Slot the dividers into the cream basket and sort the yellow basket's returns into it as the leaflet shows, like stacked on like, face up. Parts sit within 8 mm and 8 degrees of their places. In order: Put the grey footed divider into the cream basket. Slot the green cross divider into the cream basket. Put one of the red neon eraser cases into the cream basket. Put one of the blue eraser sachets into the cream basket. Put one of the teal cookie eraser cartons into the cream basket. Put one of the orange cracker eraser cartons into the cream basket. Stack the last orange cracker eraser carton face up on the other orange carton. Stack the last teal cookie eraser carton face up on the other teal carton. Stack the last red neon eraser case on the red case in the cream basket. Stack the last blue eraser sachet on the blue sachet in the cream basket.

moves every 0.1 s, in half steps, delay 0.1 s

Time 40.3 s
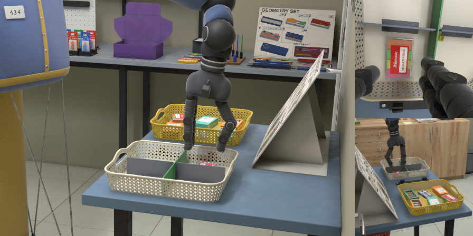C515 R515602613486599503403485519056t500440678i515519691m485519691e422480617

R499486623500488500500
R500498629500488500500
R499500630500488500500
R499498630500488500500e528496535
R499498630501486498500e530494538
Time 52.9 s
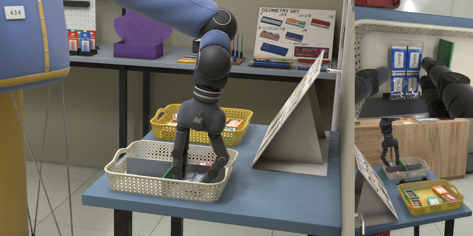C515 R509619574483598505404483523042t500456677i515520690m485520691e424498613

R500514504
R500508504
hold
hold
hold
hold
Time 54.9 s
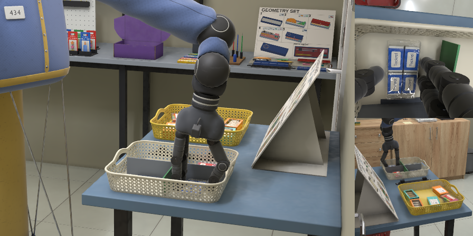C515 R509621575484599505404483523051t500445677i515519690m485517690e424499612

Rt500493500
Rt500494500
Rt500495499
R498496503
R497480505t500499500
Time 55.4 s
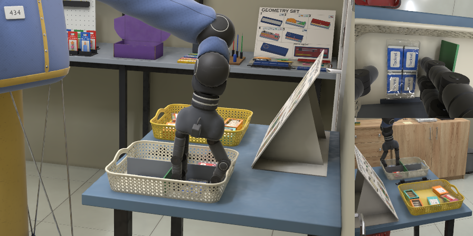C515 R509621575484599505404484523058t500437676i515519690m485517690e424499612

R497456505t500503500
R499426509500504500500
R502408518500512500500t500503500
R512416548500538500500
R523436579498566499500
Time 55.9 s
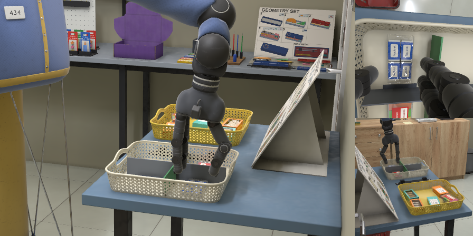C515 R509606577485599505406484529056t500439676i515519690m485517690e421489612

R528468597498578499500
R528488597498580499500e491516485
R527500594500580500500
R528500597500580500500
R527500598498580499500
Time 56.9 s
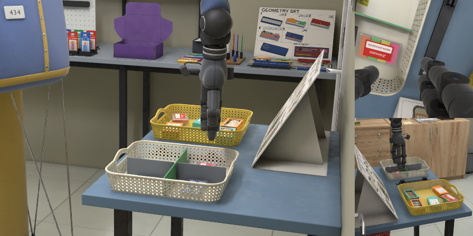C515 R525600625502599511514489598056t500439676i515519690m485517690e416498605

R528498597498580499500e529530518
R530500598499580502500e535532527
R530498598499580502500e542532534
R532496602499584502500e547528542
R531498603499584502500e555522555
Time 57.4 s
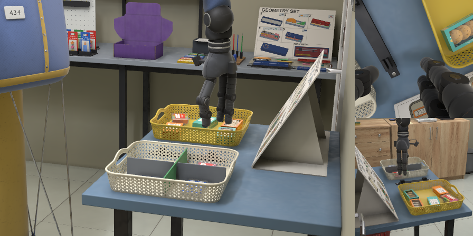C515 R533600650508599506576490564056t500439676i515519690m485517690e425504612

R531500606499586502500
R533504604499586502500
R531510599499582502500e561520575
R522522573499560502500e547502564
R512526541497534501500e528494542
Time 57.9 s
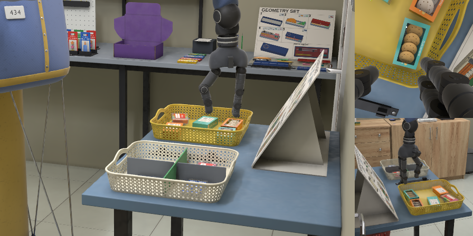C515 R541602675508600500600492494056t500439676i515519690m485517690e439508629

R502518516498514499500e511498516
R500506504501504498500e504500505
Re499504497
hold
hold
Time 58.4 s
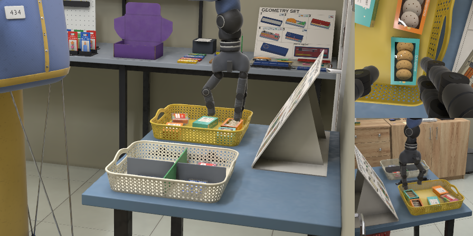C515 R542605678508600499598492484056t500439676i515519690m485517690e440507631

hold
hold
hold
R502498501
hold
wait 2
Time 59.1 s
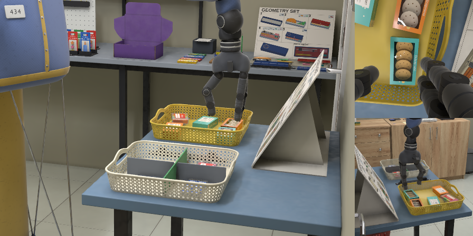C515 R542606678508600499598492484056t500439676i515519690m485517690e440507631

R504508519e511494519
R509520530500502500500e520486535
R508536529e520488535
R505544515e515496524
R501540506e511498516
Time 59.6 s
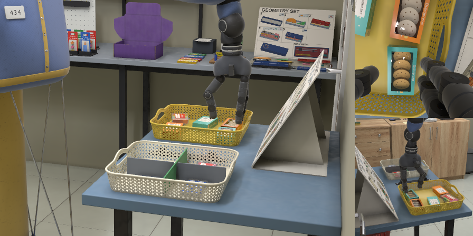C515 R544611683507600499598493484056t500439676i515519690m485517690e443504636

R498526503e505498508
R494510501e502496504
R492502502e501492503
R486498503e498490499
R480498506e495496492
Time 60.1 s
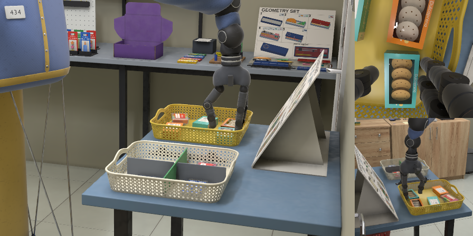C515 R543617683507600499598492484056t500439676i515519690m485517690e443501637

Re497504493
R493498503
hold
hold
R497498493499498494500
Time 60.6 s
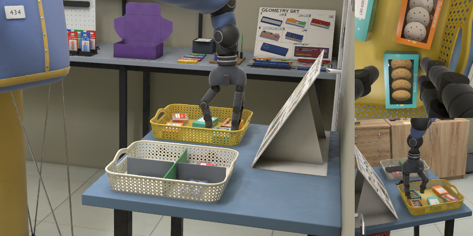C515 R541617683508600499598492484056t500439676i515519690m485517690e442501635

R495500482498496489500
R493500474497496486500
R494504480499496487500
R496512488498498492500
R498520499
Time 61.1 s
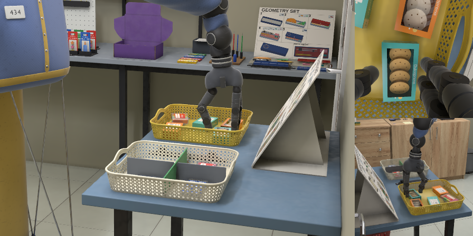C515 R540618678517599498598483487056t500439676i515519690m485517690e437501627

R501514503
hold
hold
hold
Rt500507500
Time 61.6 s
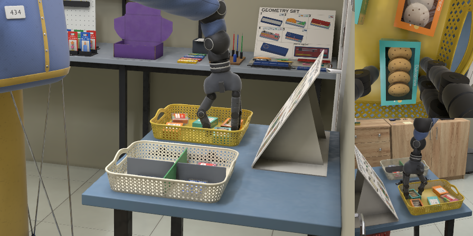C515 R540620678517598497598482487056t500439676i515519690m485517690e437502627

hold
Rt500507500
Rt500507500
R498498503t500507500
Rt500505500
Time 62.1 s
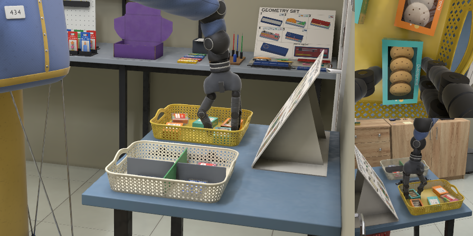C515 R540620678517598497598482487049t500447676i515519690m485518691e437502627

Rm500498500
hold
hold
R501478503
R499456502
R497428498
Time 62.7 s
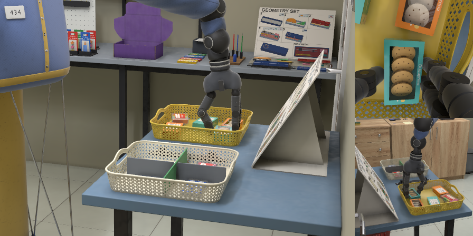C515 R540616678518598497598482487048t500448676i515519690m485519691e436500626

R489412491e483448494
R471418464500502500500e463450469
R450438437500504500500e445462445
R434466410500506500500e429480426
R426486400500506500500e422496418
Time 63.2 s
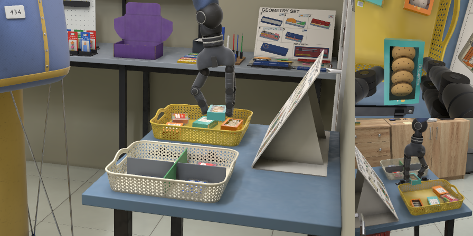C515 R530599666519598497597481484048t500448676i515519690m485519691e424489615

R423498398500506500500e416502417
R422498400500506500500e412502422
R422498400498506499500e409500427
R422498400498506499500e407504430
R422498400500506500500e405504436
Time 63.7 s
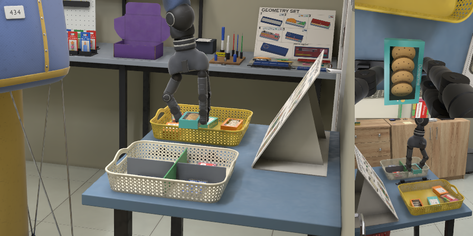C515 R508599635521598495595479479048t500448676i515519690m485519691e400488595

R424498401500506500500e407506442
R428502406498506499500e409508449
R436508415e421516456
R454520442500502500500e447520471
R475526469500502500500
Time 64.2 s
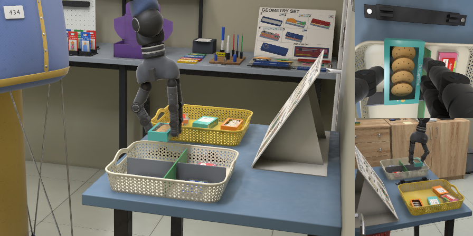C515 R493602615521598495594478476048t500448676i515519690m485519691e377490582

R491518492
hold
R499496502
hold
hold
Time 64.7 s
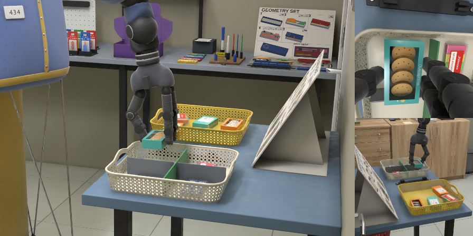C515 R492604613521598494594478475048t500448676i515519690m485519691e376491581

hold
R502510497499498502500
R503526492501496503500
R503546492501496503500
R500554496
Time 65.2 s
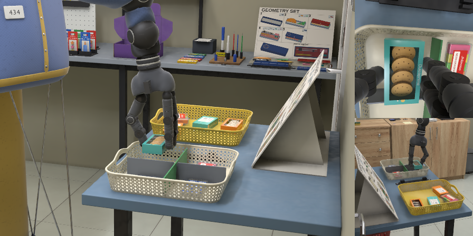C515 R492610611520598495595479477048t500448676i515519690m485519691e378495581

R500550500e505530496
R498538503
R500522504
R500516504
hold
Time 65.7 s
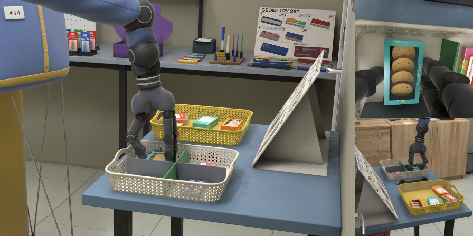C515 R492620611520598495595479477048t500448676i515519690m485519691e379500581

R499502502
R499498502
hold
hold
Rt500502500m500498500
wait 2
Rt500498500i500499500m500501500
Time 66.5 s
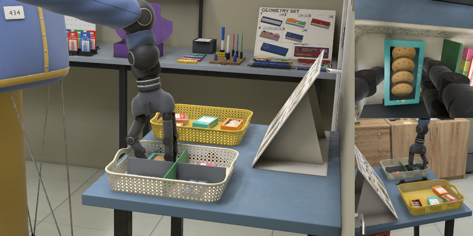C515 R492620611520598495595479477049t500448676i515519690m485519691e379501581

Rm500501500
Rt500498500i500499500
Rt500498500i500501500m500501500
Rt500498500i500501500
Rt500498500
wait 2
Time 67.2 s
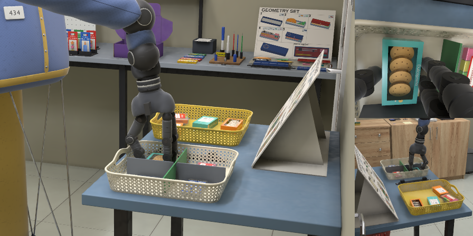C515 R492620611520598495595479477052t500444676i515520690m485516690e379501581

Rt500498500m500501500
hold
Rt500498500
Rt500498500
Rt500498500
Rt500498500
Rt500498500
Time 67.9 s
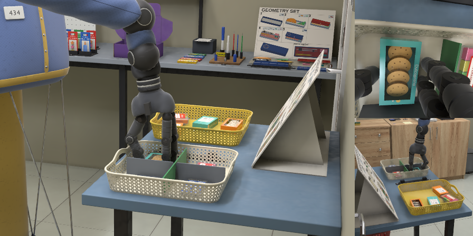C515 R492620611520598495595480477054t500440676i515520690m485513690e379501581

Rt500498500
hold
Rt500497500
R501484503t500496500
R501466503t500495500
R501442503t500499500e492470502
R501426503t500501500e489462502
R501428503e491466503
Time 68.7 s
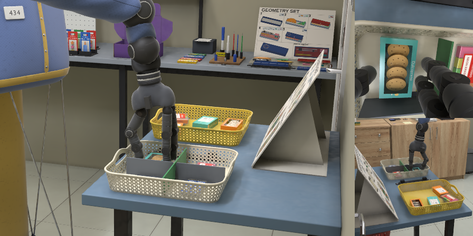C515 R492610611520598495595479477057t500436676i515520690m485513690e378494581

R498450503e492478502
R499472502t500501500
R502488501
hold
hold
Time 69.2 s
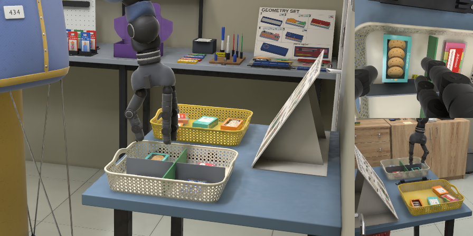C515 R492604611520598495595479477056t500438676i515520690m485513690e377491582

Rt500511504i500492499m500499499
Rt500541508
Rt500569502m500499499
Rt500587485m500498499
Rt500574474m500506501
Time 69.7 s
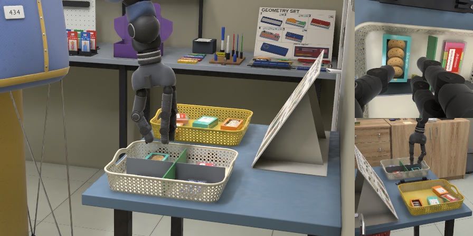C515 R492604611520598495595479477000t500487684i515513689m485504688e377491582

Rt500549476i500501500m500505501
Rt500537478i500498500m500499500
Rt500530481i500495499m500491498
Ri500494499m500492499
Rt500512493m500493499
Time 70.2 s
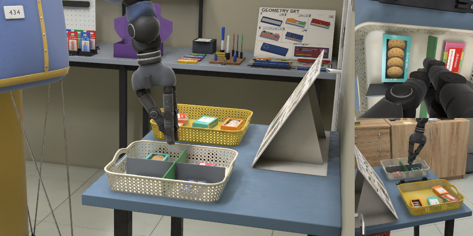C515 R492604611520598495595479477000t500514680i515522691m485520691e377491582

Rt500494500m500493499
Rt500489503
Rt500489503
Rt500489503
Rt500489503
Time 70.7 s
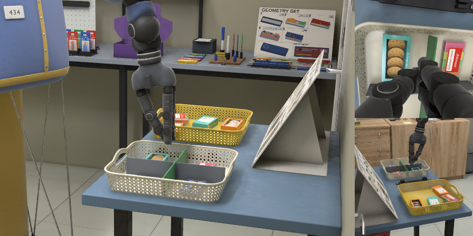C515 R492604611520598495595479477000t500503683i515514690m485513690e377491582

Rt500489502
Rt500489502
Rt500489501
Rt500492500
Rt500493499
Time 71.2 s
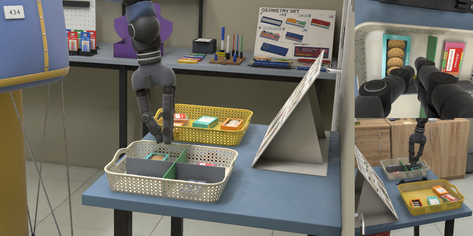C515 R492604611520598495595479477003t500486686i515510689m485512690e377491582

Rt500494498
Rt500494498
R500496504t500492498
R504486512t500490499
R513476525t500489499
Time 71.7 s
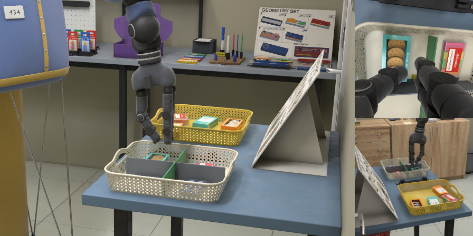C515 R492603611520598495595479477012t500477683i515510689m485512690e377490582

R531476551t500489499
R550484578502502501500t500490499e568494535
R563492598501502503500t500490498e587494547
R567496606499502502500t500490498e594498554
R565496609499504502500t500490498e593506555
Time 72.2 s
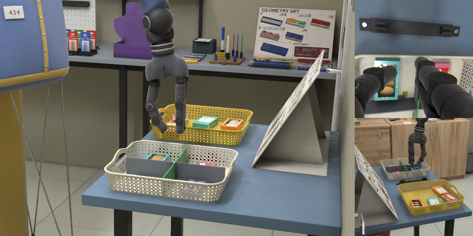C515 R505600631519598495595481476030t500459681i515510689m485512690e395488592

R565496606t500490498e591508559
R566498607502502501500t500490497e592506567
R566498607502502501500t500490497
R568498608500502500500t500490497
R568498608500502500500t500493497e585512579
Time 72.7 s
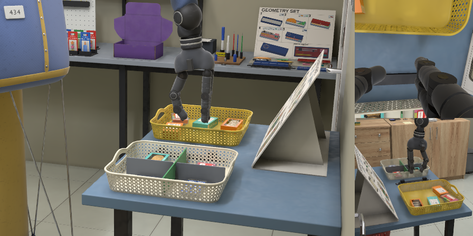C515 R521600656517598495595483473044t500446677i515510689m485512690e418489610

R566496607500504500500t500498498e582510584
R566496607t500501498e578508589
R565498606500502500500t500502499e576514592
R565498606500502500500t500499500e573514597
R562504600500502500500t500496501e567520596
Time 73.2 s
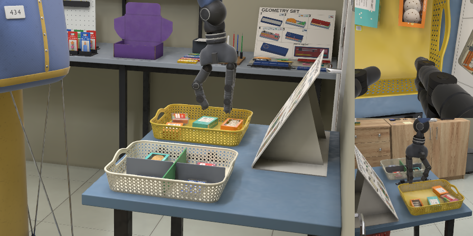C515 R539600683515599495594484471047t500443675i515510689m485512690e439491634

R557512592500502500500t500494502e558524590
R539522565e543528566
R519528536e525528535
R507518512
R501506503
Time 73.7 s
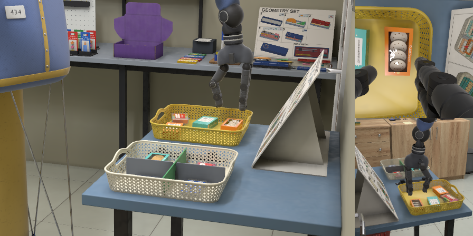C515 R550605700514599495594485470053t500436677i515510689m485512690e448496648

R497498501
hold
hold
hold
Rt500496500
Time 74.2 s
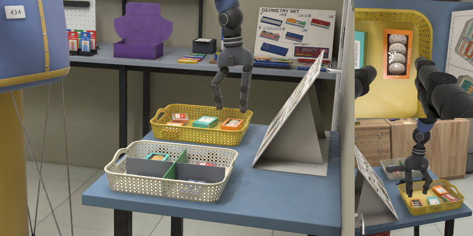C515 R550605700515599495594484470053t500436677i515510689m485512690e448496648

hold
hold
hold
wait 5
R500514500500502500500t500498500
R499530497
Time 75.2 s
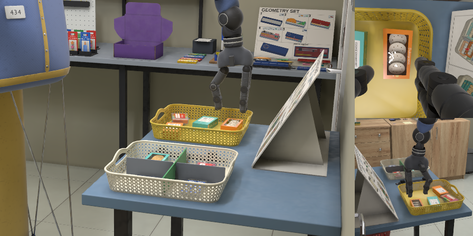C515 R550606700515599495594484469057t500432677i515510689m485512690e448496648

R498544499
R500544500500502500500
R499536502
R496522502500500500500
R495508504e502502504
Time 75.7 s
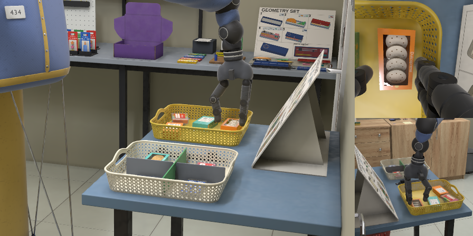C515 R550617700514599495594485468058t500431677i515510689m485512690e449503647

R492504505e500502500
R487500506
R482500505
R487498506
hold
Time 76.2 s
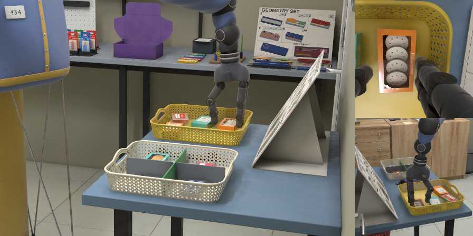C515 R547617700515599495594485468058t500431677i515510689m485512690e448503646

hold
hold
R503500499501498506500
R507504500503498507500
R507512500501500506500
R502518501
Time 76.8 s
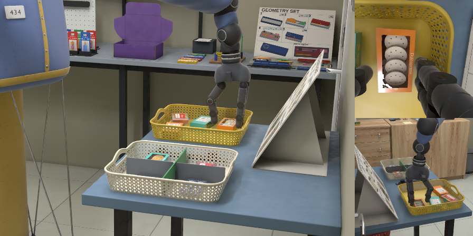C515 R548618700511599497594488469058t500431677i515510689m485512690e450504648

R496514502
hold
hold
R499496502
Rt500511501
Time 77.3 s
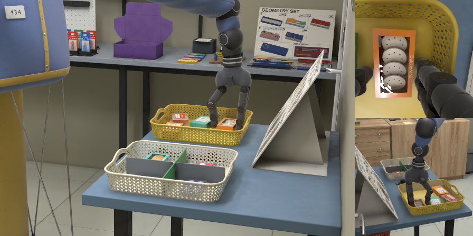C515 R548621700511599496594489469058t500431677i515510689m485512690e450506648

hold
Rt500511501
Rt500511500
Rt500512500
Rt500512500
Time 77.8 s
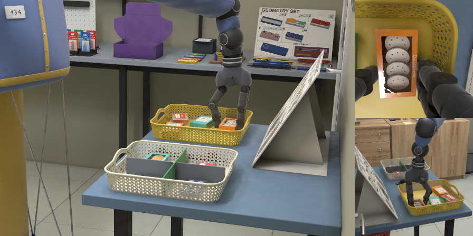C515 R548621700511599496594489469048t500443678i515513690m485514690e450506648

Ri500503500
Ri500501500m500497499
Rm500496499
hold
hold
